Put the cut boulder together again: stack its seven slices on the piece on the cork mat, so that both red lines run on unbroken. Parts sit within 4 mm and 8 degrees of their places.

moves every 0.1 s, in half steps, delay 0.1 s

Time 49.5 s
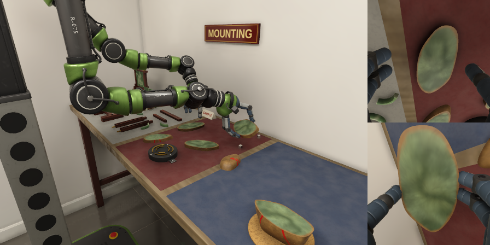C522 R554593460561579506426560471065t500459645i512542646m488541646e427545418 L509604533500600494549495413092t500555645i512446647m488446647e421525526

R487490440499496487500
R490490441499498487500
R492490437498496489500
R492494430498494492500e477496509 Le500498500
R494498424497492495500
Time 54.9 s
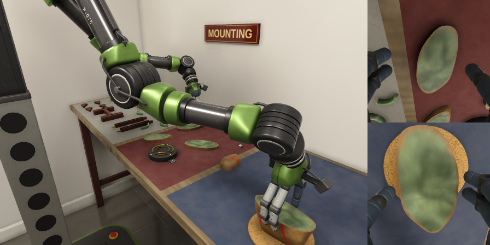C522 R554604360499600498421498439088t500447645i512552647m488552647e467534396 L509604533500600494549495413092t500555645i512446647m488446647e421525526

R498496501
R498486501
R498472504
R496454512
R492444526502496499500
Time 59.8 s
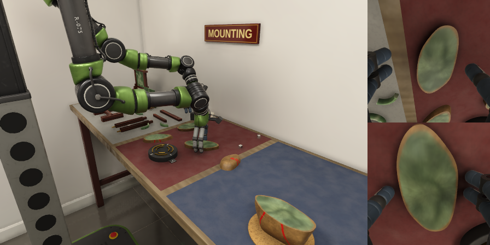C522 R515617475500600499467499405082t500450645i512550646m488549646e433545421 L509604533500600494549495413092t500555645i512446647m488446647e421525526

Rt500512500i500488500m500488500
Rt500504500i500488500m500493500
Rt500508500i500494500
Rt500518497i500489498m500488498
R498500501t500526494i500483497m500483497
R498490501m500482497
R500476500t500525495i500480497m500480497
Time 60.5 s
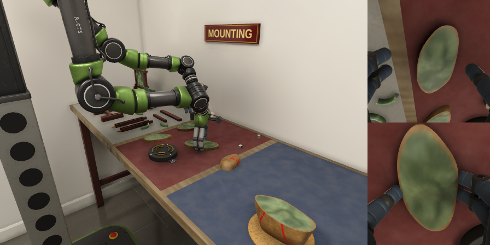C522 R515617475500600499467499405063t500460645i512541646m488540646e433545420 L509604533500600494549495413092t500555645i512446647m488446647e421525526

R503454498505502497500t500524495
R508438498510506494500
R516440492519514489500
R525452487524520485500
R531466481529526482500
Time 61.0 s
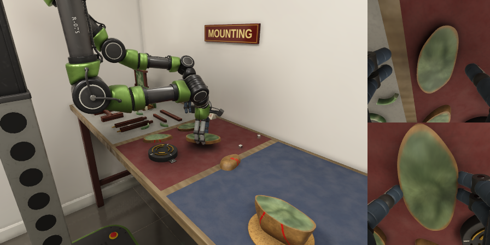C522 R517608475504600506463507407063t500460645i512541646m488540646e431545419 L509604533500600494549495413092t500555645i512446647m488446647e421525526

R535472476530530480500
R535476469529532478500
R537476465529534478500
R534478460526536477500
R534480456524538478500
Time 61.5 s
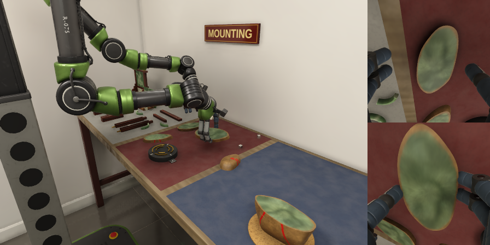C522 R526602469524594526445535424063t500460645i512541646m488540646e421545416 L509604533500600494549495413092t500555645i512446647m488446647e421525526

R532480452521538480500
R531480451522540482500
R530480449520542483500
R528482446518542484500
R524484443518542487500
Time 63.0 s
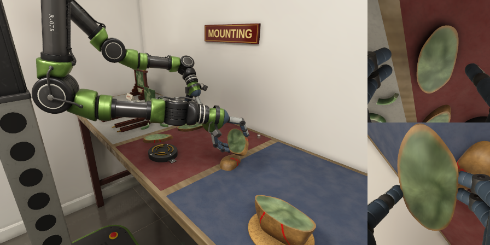C522 R542595434567574512425565515063t500461645i512541646m488540646e409543415 L509604533500600494549495413092t500555645i512446647m488446647e421525526

R506496456521544504500
R508494460521544504500
R509494462521544504500
R510494463521544504500
R510494463521542504500
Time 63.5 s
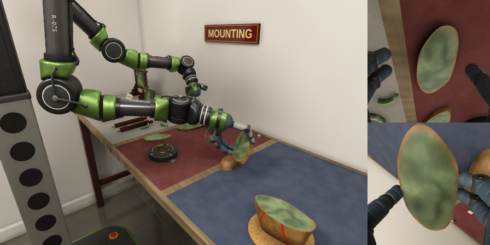C522 R544595426567574503433559545063t500461645i512541646m488540646e412543415 L509604533500600494549495413092t500555645i512446647m488446647e421525526

R511490465522542505500
R511490465522542505500
R514490466522544505500
R516492465522544505500
R517492466522544505500
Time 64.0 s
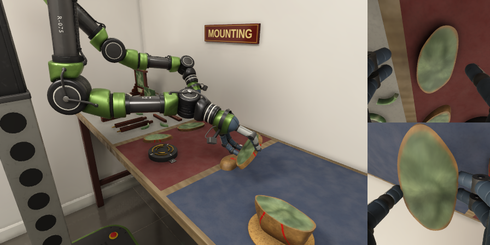C522 R547594418564577495450547573063t500461645i512541646m488540646e418544417 L509604533500600494549495413092t500555645i512446647m488446647e421525526

R519492465523542507500
R520494464523542507500
R520496464521542508500
R519500462521542511500
R522500463521542511500
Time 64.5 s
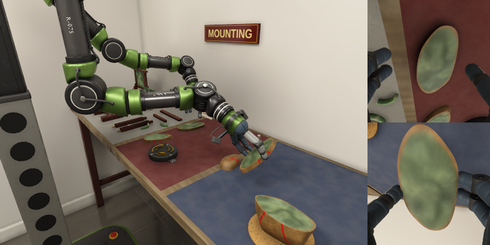C522 R552594410557581489474531592063t500461645i512541646m488540646e428545419 L509604533500600494549495413092t500555645i512446647m488446647e421525526

R523502460519542512500
R524502459520542514500
R523502458518542515500
R522502456519542516500
R521500457518542517500
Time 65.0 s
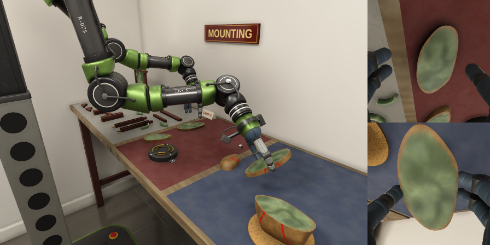C522 R557596401545588486502515599063t500460645i512541646m488540646e444544420 L509604533500600494549495413092t500555645i512446647m488446647e421525526

R520498455519542519500
R520494455519542519500
R517490455517540520500
R516484453517540520500
R513480452518540522500
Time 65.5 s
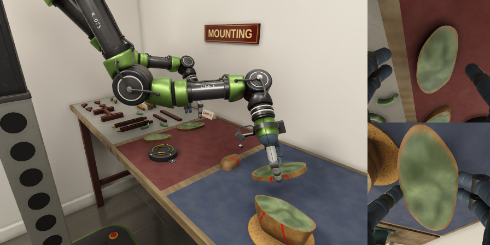C522 R561596391527595487531504595063t500460645i512541646m488540646e463540418 L509604533500600494549495413092t500555645i512446647m488446647e421525526

R510474452518540522500
R509470453518540522500
R506466452518538522500
R503466456517534520500
R500476465513528518500
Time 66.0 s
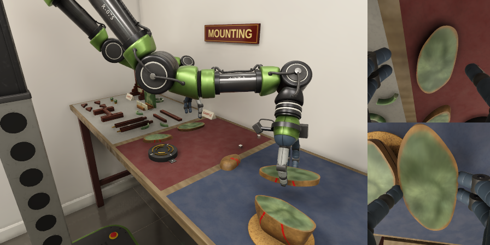C522 R563592381509599495557499582063t500460645i512541646m488540646e481530412 L509604533500600494549495413092t500555645i512446647m488446647e421525526

R497486476510520513500
R496494486
R497494495502506503500
hold
hold
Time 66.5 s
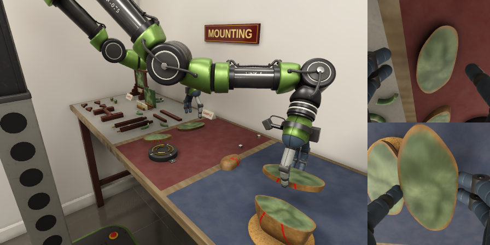C522 R563590377501600500566499575063t500460645i512541646m488540646e489524407 L509604533500600494549495413092t500555645i512446647m488446647e421525526

R496496500
hold
hold
hold
R494496501
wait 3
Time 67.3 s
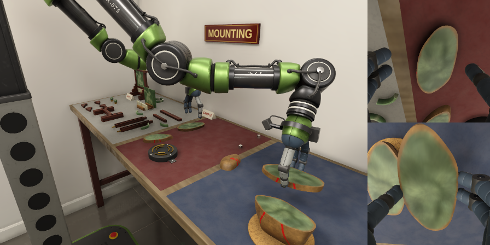C522 R563590377501600500566499575063t500460645i512541646m488540646e489524407 L509604533500600494549495413092t500555645i512446647m488446647e421525526

R487494487500502500500
R478496469502506499500
R465500446502514499500
R457506433502520499500
R456512436499524498500
R462518446499526498500
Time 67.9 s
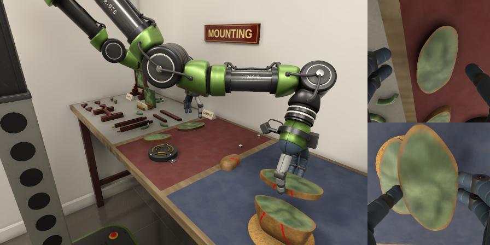C522 R559590370501600501571499570063t500460645i512541646m488540646e487525404 L509604533500600494549495413092t500555645i512446647m488446647e421525526

R472520461500526500500
R482522474500522500500
R489524486500514500500
R490526492500508500500
R493522497
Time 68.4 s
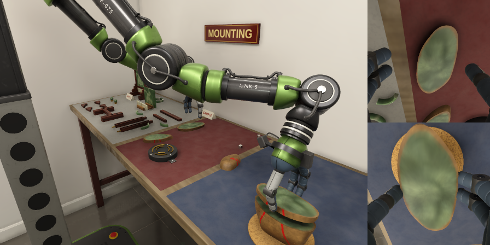C522 R553596361501600501582498558063t500460645i512541646m488540646e486524399 L509604533500600494549495413092t500555645i512446647m488446647e421525526

R496516500
hold
R498500501
hold
hold
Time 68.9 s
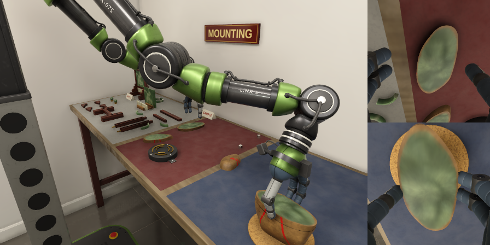C522 R553600361501600501583498556063t500460645i512541646m488540646e487524399 L509604533500600494549495413092t500555645i512446647m488446647e421525526

hold
R496498500t500512499i500490499m500490499
Rt500501500i500499500m500499500
Rt500499500i500501500m500501500
Rt500498500i500503500m500503500
Rt500497500i500503500m500504500
Rt500491500i500507500m500507500
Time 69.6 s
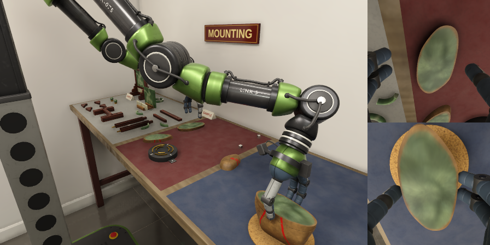C522 R553600361501600501583498556068t500458645i512543647m488543647e487523399 L509604533500600494549495413092t500555645i512446647m488446647e421525526

Rt500487500i500511500m500511500
Ri500509500
Rt500495500i500505500
hold
R497492499
R497482499 L496498498
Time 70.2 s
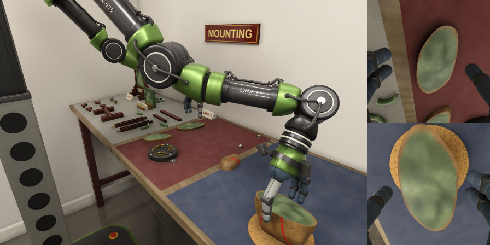C522 R553600361501600501583498556091t500445645i512554647m488554647e487523399 L509604533500600494549495413092t500555645i512446647m488446647e421525526

R497466502
R500450507502498499500
R507446524508494498500
R518452552516488495500
R529466578525484494500
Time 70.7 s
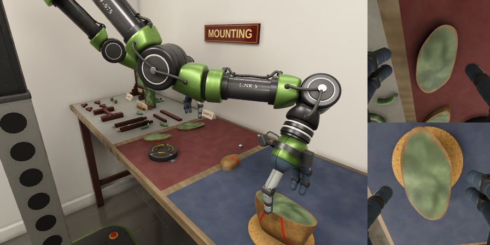C522 R554593362502600502582497557091t500445645i512554647m488554647e486525399 L509604532500600494549495413092t500555645i512446647m488446647e421525526

R539478598531478493500
R548484602533478489500
R556486599535480484500
R554488596535484481500
R546492594535488481500
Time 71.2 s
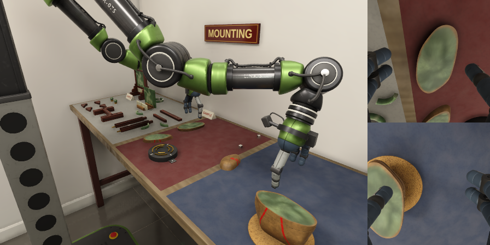C522 R563588381507597523572479566091t500445645i512554647m488554647e488524403 L509604533500600494549495413092t500555645i512446647m488446647e421525526

R533498588532492483500
R521500574526494489500
R512500551518496491500
R505498527
R500498512
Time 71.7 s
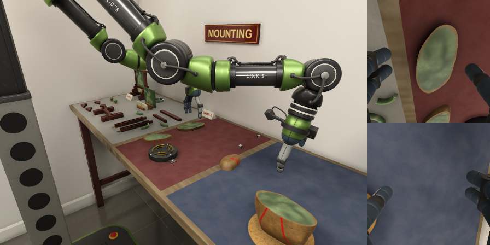C522 R571588399515589543565458564091t500445645i512554647m488554647e490523405 L509604532500600494549495413092t500555645i512446647m488446647e421525526

hold
hold
hold
L489498490502500499500
L478500479502502499500
L465510463504506500500
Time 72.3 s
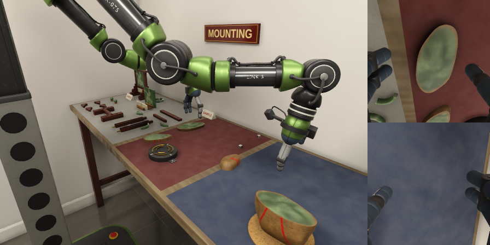C522 R572588400515588545564456563091t500445645i512554647m488554647e490523405 L509604532500600495548495413092t500555645i512446647m488446647e419527525

L456522454507508500500
L461538458509510499500
L470550469509508499500
L482552483
L490548492503504501500
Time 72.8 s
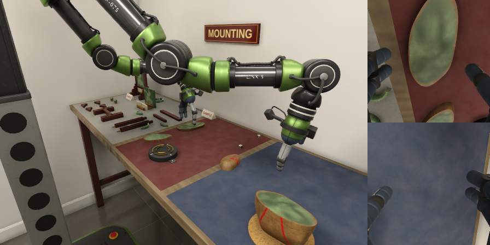C522 R571588400515588545564456563091t500445645i512554647m488554647e490523405 L502609524500600499544499410092t500555645i512446647m488446647e413532520

L496536498
L497524499
L496512500
hold
hold
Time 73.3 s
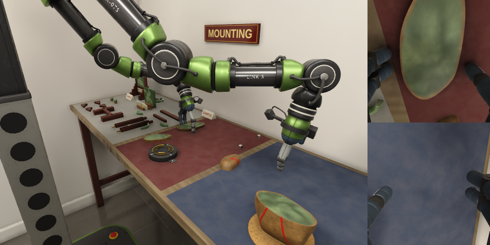C522 R572588400515588545564456563091t500445645i512554647m488554647e490523405 L501617523499600501542501409092t500555645i512446647m488446647e415531520

hold
L497500499i500499500
hold
Rm500499500 Lt500491500i500508500m500508500
Lt500487500i500512500m500511500
Lt500487500i500512500m500512500
Lt500487500i500512500m500512500
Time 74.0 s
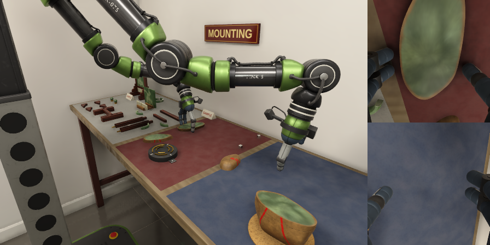C522 R571588400515588545564456563091t500445645i512554647m488553647e490523405 L501617523500600501542501409076t500547645i512454647m488453647e415531520

Lt500488500i500512500m500512500
Lt500492500i500512500m500512500
Lt500499500i500501500m500501500
Lt500490499i500507499m500506499
Lt500480496i500513498m500512498
Lt500474494i500519497m500517497
R489498509504500500500 L496496500
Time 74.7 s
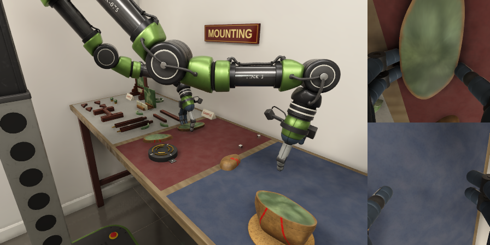C522 R571588400515588545564456563091t500445645i512554647m488553647e490523405 L501617523500600501542501409062t500539645i512460647m488461647e415531520

R476498522513500499500 L496484500i500520497m500519497
R455500542523498495500 L497466499
R435498558534498494500 L497442499497498499500
R418494573541496491500 L493426493488498500500
R409488581545496489500 L485420483476498503500
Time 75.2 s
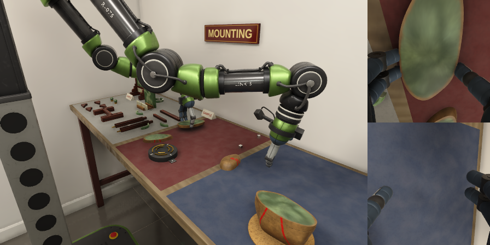C522 R564588408517580557562446557091t500445645i512554647m488553647e483528406 L501612523499600500543500410061t500539645i512460647m488461647e413532520

R404482584546496486500 L483424475465496505500
R403476587547496485500 L481434472458496504500
R402470588549496484500 L481440469454496505500
R400466589550496486500 L484442470453498503500
R399462588549496489500 L486438469452498501500
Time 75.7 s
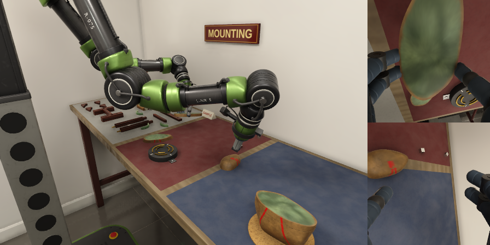C522 R545583427522555581554424536091t500445645i512554647m488553647e461540411 L498597517497596473545477414061t500539645i512460647m488461647e410533522

R399460588549496491500 L486436469452500501500
R402458588550494493500 L486434469452500501500
R404460589549490496500 L487432468453500500500
R409464586550486498500 L490430469453500500500
R413468584548484499500 L491428466453502500500
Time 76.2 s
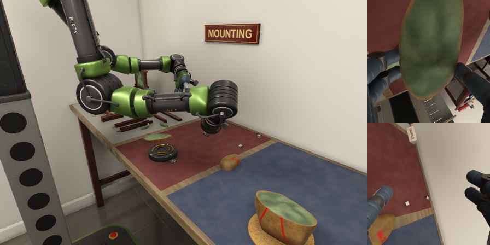C522 R524574446521522595549413509091t500445645i512554647m488553647e439545417 L495583509496581442546450427061t500538645i512460647m488461647e409533525

R415472583548484499500 L493430465452502501500
R418474581548484499500 L494432464452502501500
R421476581546486498500 L496434463452500501500
R425476581544488499500 L499434463452500501500
R440478579537492499500 L498438466453500500500
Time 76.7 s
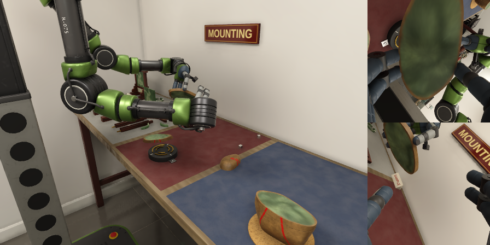C522 R507568464510488599548414484091t500445645i512554647m488553647e427545420 L495569501494556417547428448061t500538645i512460647m488461647e410532526

R461480571523494500500 L499440468454500502500
R481484554 L499450472460500503500
R493490530 L501458478469500503500
R496496512502500499500 L499472487478500502500
L499484494
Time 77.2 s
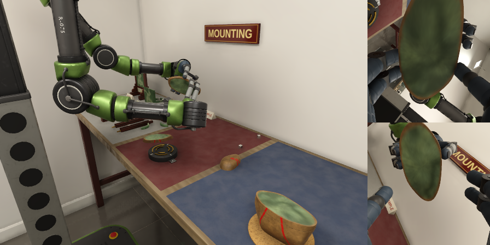C522 R501564477507474596549416474091t500445645i512554647m488553647e421545419 L495557495493529405548417471061t500538645i512460647m488461647e412532525

R497498499
hold
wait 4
R498500501
R500500500
hold
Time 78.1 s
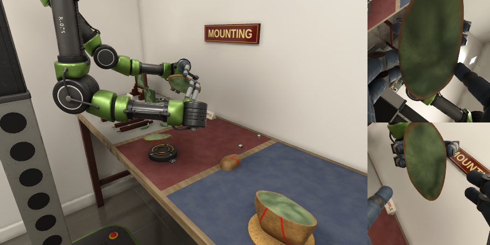C522 R501564477507474596548416474091t500445645i512554647m488553647e421545419 L495556494493526404548416474061t500538645i512460647m488461647e412531525

hold
hold
R497496511
R498494524
R499490540500498500500
R500488549
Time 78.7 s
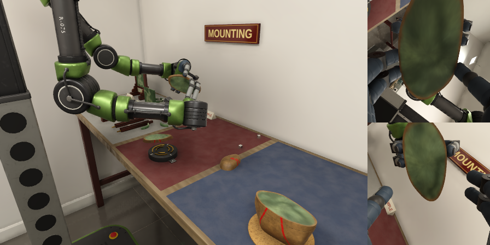C522 R501564478507474596548416474091t500445645i512554647m488553647e422545419 L495556494493526404548416474061t500538645i512460647m488461647e412532525

R499486552
R499488548
R499488536
R500492526
R498494515
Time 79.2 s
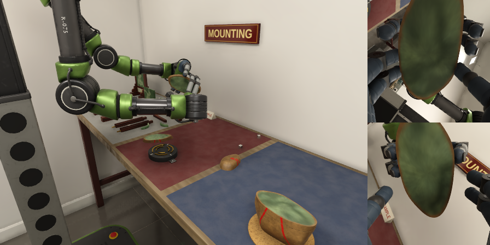C522 R502562488506474596549417474091t500445645i512554647m488553647e423545418 L495556494493526404548416474061t500538645i512460647m488461647e412532525

R497496507
hold
hold
hold
Rt500509500i500492500m500492500
Rt500513500i500489500m500488500
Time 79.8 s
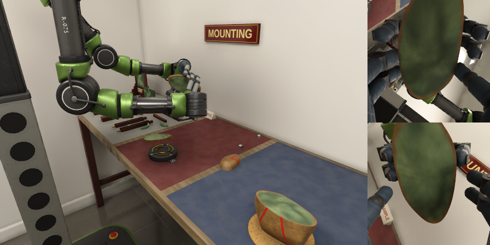C522 R502561490506474596549417474087t500447645i512552647m488551647e423545418 L495556494493526404548416474061t500538645i512460647m488461647e412532525

Rt500513500i500489500m500488500
Rt500512500i500488500m500488500
Rt500512500i500488500m500488500
Rt500499500i500488500m500488500
Rt500504500i500497500m500498500
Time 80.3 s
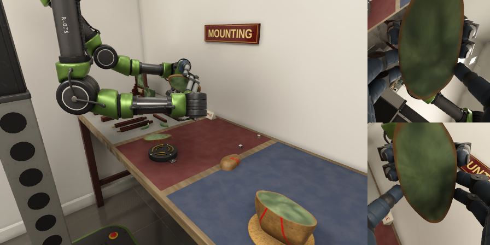C522 R502561490506474596549417474060t500461646i512539647m488537647e423545418 L495556494493526404548416474061t500538645i512460647m488461647e412532525

Rt500515497i500492498m500493498
Rt500525494i500486497m500488497 L497496499
Rt500526494i500482497m500484497
Ri500480496m500482496
Rm500481496
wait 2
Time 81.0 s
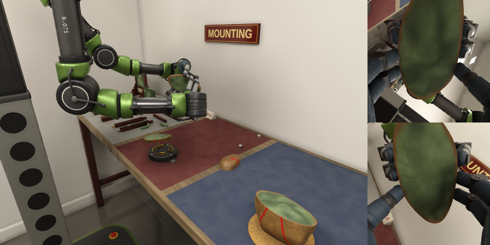C522 R502561490506474596549416474058t500462645i512538647m488536646e423545418 L495556494493526404548416474061t500538645i512459647m488461647e412532525

Lt500488499i500511499m500510499
Lt500499500i500500501m500500501
Lt500501500i500499500m500499500
Lt500502500i500498500m500498500
Lt500503500i500497500m500497500
Lt500509500i500493500m500493500
Lt500514500i500488499m500488499
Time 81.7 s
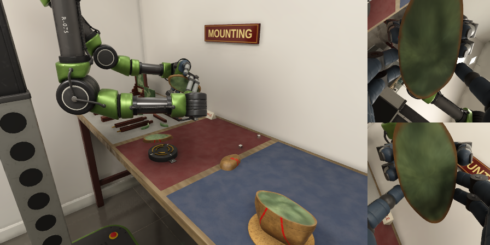C522 R502561490506474596549416474058t500462645i512538647m488536646e423545418 L495556494493526404548416474068t500542645i512456647m488457647e412532525

Li500492499
hold
Lt500502500
Lm500499500
hold
R497500495 L498498504
R497502483 L497496511
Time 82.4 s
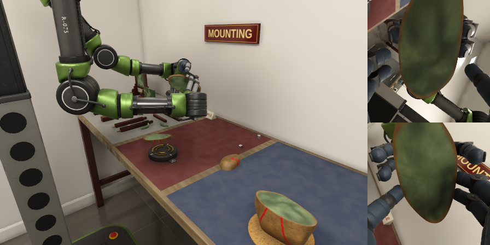C522 R502561490506474596549416474058t500462645i512538647m488536646e423545418 L495556494493526404548416474091t500555645i512446646m488446646e412532525

R501508467497500499500 L498492524
R509514450494500501500 L499488540
R530522442485502502500 L492484559497500502500
R557530440474506504500 L478482575493500507500
R579534442464510506500 L457484583485500514500
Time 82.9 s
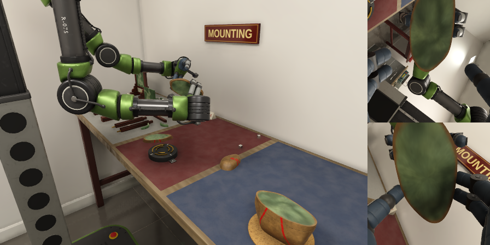C522 R505565481507479598549415479058t500462645i512538647m488536646e424545419 L495554502493525403549416475091t500555645i512446646m488446646e413530528

R593536441458512507500 L438488587478500518500
R598534438456514508500 L426490585473498521500
R596536434455516511500 L422490580473498521500
R593536427455516511500 L431490571476498519500
R590536421456516513500 L445492555482500516500
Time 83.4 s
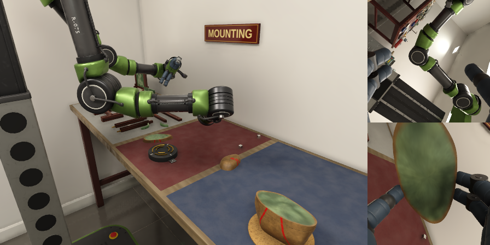C522 R525574468516510598554416500058t500462645i512538647m488536646e438545419 L482551520492508401561421489091t500555645i512446646m488446646e407532533

R586536415456516513500 L462496537487500510500
R583538409457518514500 L478498518
R578536405457518514500
R572534400457518517500
R566530397457516517500
